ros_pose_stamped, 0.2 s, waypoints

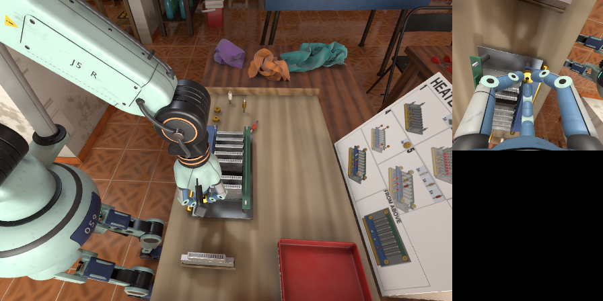R 407 -4 98, 0 0 -100, -95 31 0, 14, tips 0 -15 145, 13 7 145, -13 8 146. Base. Camera 488 -250 566, -6 63 -77, 100 5 -3
pose: {position: {x: 0.4067, y: -0.0039, z: 0.0983}, orientation: {x: 0.589, y: -0.808, z: 0.002, w: 0.000}}
gripper: {position: 0.0145}
thumb: {thumb_x: 0.0000, thumb_y: -0.0155, thumb_z: 0.1455}
index: {index_x: 0.0128, index_y: 0.0073, index_z: 0.1455}
middle: {middle_x: -0.0135, middle_y: 0.0077, middle_z: 0.1462}
base: {forward: 0.0000, left: 0.0000, turn_left: 0.000}

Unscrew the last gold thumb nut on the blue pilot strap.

pose: {position: {x: 0.4067, y: -0.0039, z: 0.1001}, orientation: {x: 0.399, y: -0.917, z: 0.002, w: 0.001}}
gripper: {position: 0.0249}
thumb: {thumb_x: 0.0000, thumb_y: -0.0209, thumb_z: 0.1462}
index: {index_x: 0.0174, index_y: 0.0105, index_z: 0.1457}
middle: {middle_x: -0.0182, middle_y: 0.0104, middle_z: 0.1467}
base: {forward: 0.0000, left: 0.0001, turn_left: 0.000}
